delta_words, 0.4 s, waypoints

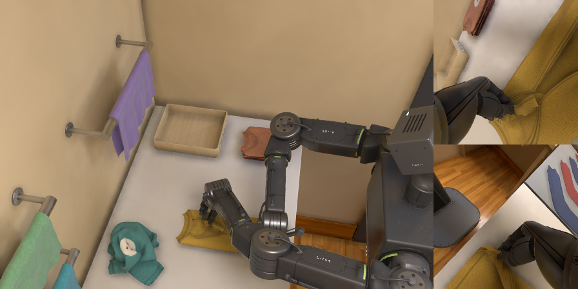R 170 1292 676, 9 88 46, -17 47 -87, 0, tips 13 32 105, 18 40 105, 3 40 106, -10 38 103, -23 71 92. L -20 1288 818, -31 90 -31, -18 -38 -91, 0, tips 13 -35 105, 19 -44 106, 7 -44 106, -11 -38 102, -24 -40 92. Base. Camera 2121, 0 75 67, 100 0 0

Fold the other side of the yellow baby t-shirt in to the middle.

R right 6 up 14 away 10 tipnear 8 tipleft 1t505534480i497481490m501489494r500500500 L away 1 tipright 1t504464479i497522490m497511494r500500500l500500500 B500500500
